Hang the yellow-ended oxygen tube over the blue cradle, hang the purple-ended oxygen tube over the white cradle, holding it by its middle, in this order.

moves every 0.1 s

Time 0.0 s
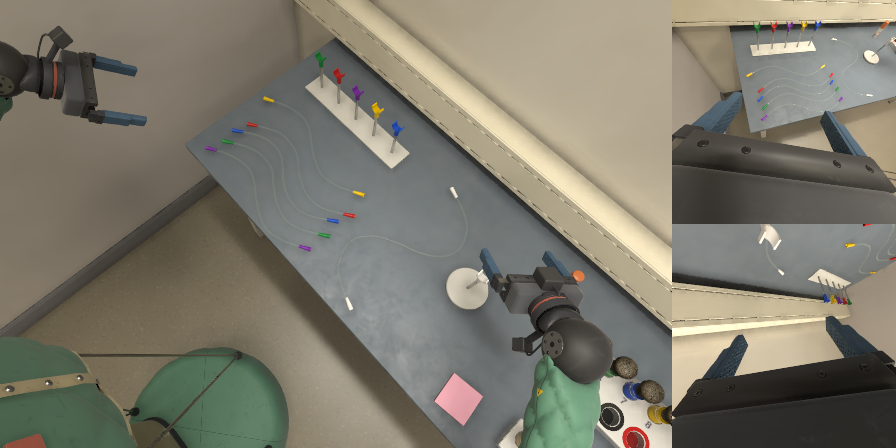C570 R579688302496558581400490502110e539686142 L402674380574563523529501404110e271697301

R499499499 L499499499
R499498500
R497498502501500501500
R494497505502500503500e501502506
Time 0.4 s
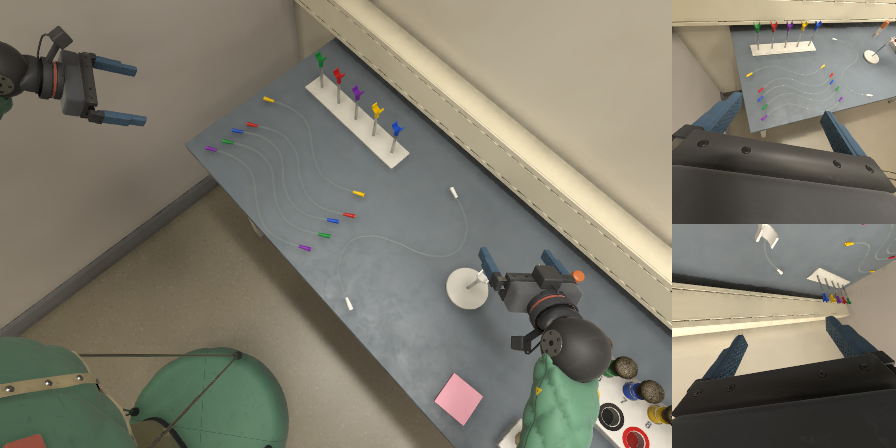C570 R578688303496557582401489502110e539686143 L402674380574563523529501404110e271697301

R490496509503499505500e502501508
R486494514505499507500e502501510
R482493518506499509500e501503513
R479492521507499511500e501504515
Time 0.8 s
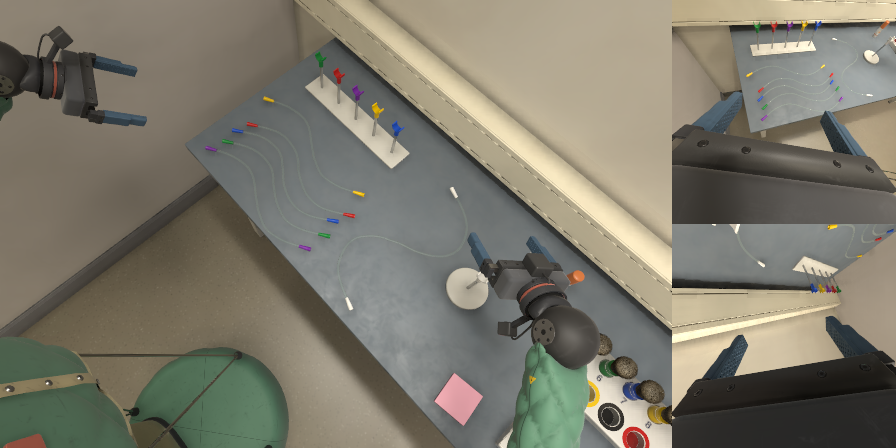C570 R572686310488550586403477500110e540686146 L402674380574563523529501404110e271697301

R475490524508498514500e502504517
R473487527508498516500e502503520
R472486529509499517500e502503522
R471484530509499519500e502503522
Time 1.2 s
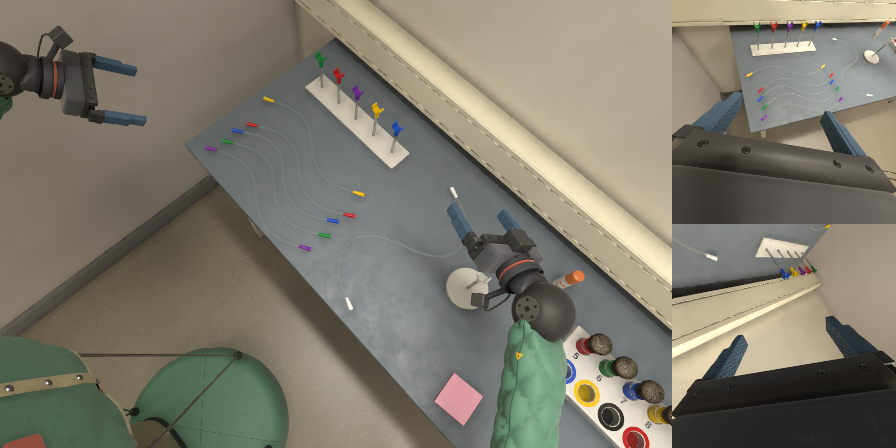C570 R560681323476534591411454493110e541687153 L402674381574563523529501404110e271697301

R469482531509499522500e502504525
R470480532508500524500e502503527
R470480534508500526500e501503529
R472480534507501527500e501502530
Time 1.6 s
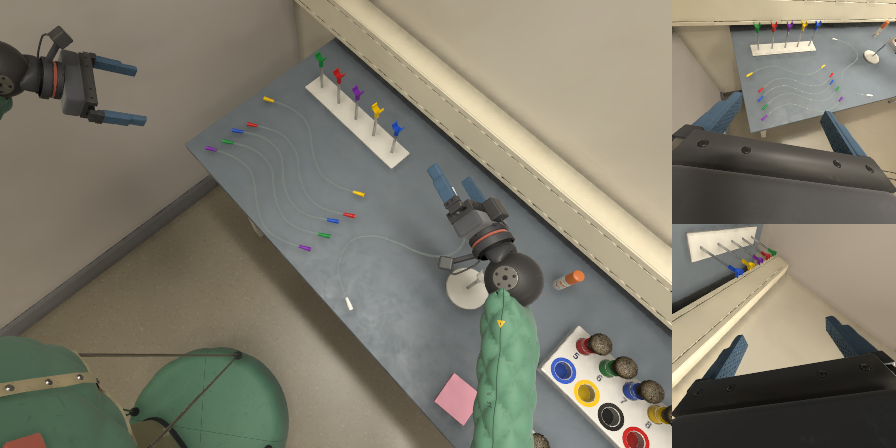C570 R548673339467512594434427486110e542688163 L402674381574563523529501404110e271697301

R473480535506501529500e501502532
R475483535504501530500e501501533
R477485535502502530500e501500534
R478488537500503532500e500499536
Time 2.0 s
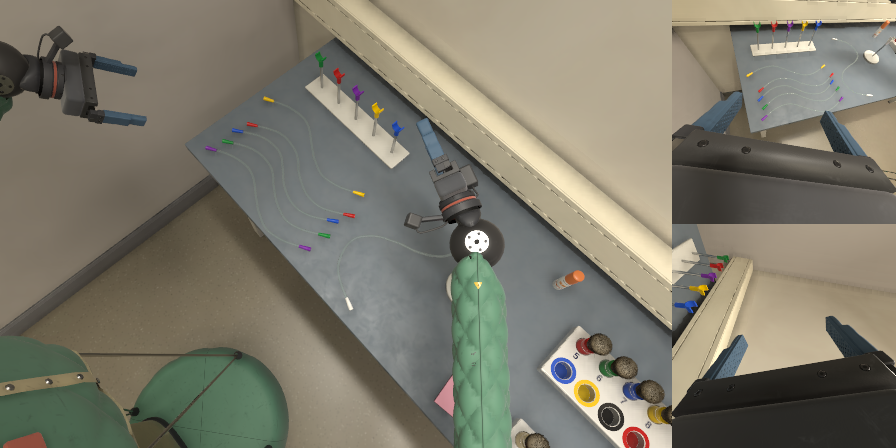C570 R537667355469491595473405483110e544688177 L402675381574563523529501404110e271697301

R480492537498503532500e500498536
R481496536496503531500e500496536
R481503536494504532500e500495537
R481509536491504531500
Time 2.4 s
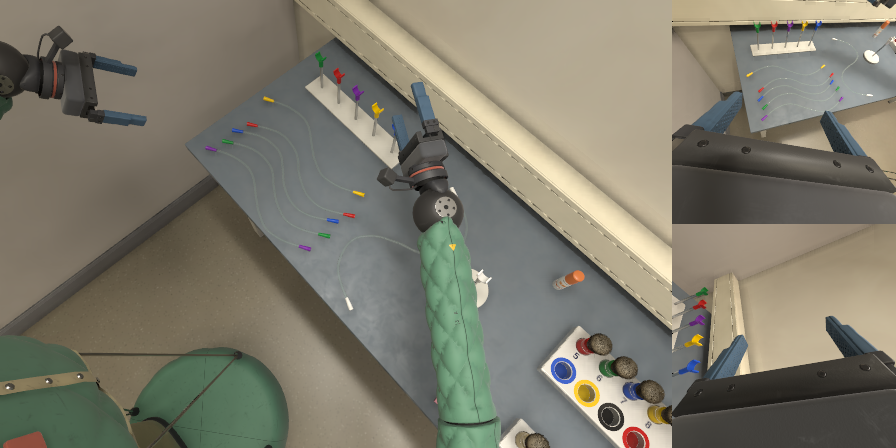C570 R529667373480485597520403489110e544686192 L402675381574563523529501404110e271697301

R481515535489504530500
R480519533487505529500
R477525530485505527500e499489536
R477529527484505526500e498489535
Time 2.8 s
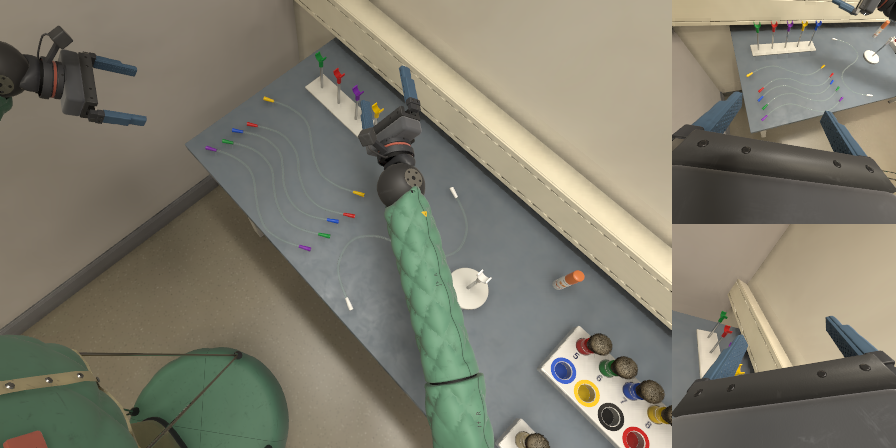C570 R520678388491498600560420504110e544682206 L402674381574563523529501404110e271697301

R475534524483505524500e498487534 L500498498
R473536520481505523500e499484535
R474537515480505520500
R472539510480505518500
